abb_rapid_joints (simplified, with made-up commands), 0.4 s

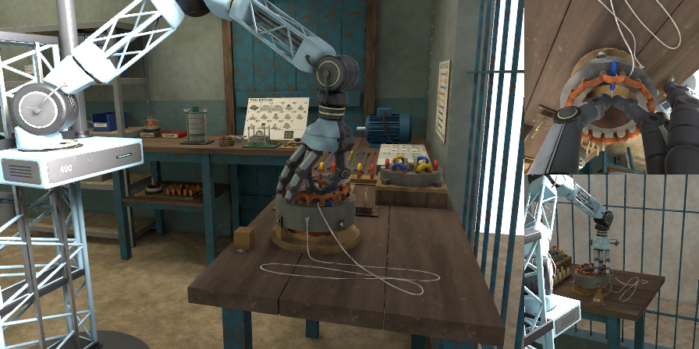R joints -35 49 -35 86 33 63 128, 766 191 135, -13 3 -99, -74 -67 7, 0, tips 0 -11 175, 30 95 177, 0 10 177, -30 94 176. Torso joints 497. Base. Camera 1075 -780 406, -42 88 -22, 90 43 -3
MoveAbsJ [-34.6,48.7,-34.8,85.7,32.9,63.3,128.0], v10, fine, tool0;
g_MoveTo 0.0;
Set_thumb [0.0,-11.3,175.4];
Set_index [30.3,94.7,176.5];
Set_middle [0.0,10.0,177.3];
Set_ring [-30.3,94.0,176.0];
Set_torso [497.2];
Set_base [0.0,0.0,0.0];

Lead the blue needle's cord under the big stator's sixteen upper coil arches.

MoveAbsJ [-29.2,50.3,-32.4,81.3,34.8,69.1,125.1], v60, fine, tool0;
g_MoveTo 0.2;
Set_thumb [0.0,-7.3,174.4];
Set_index [30.3,94.5,176.6];
Set_middle [0.0,4.0,175.3];
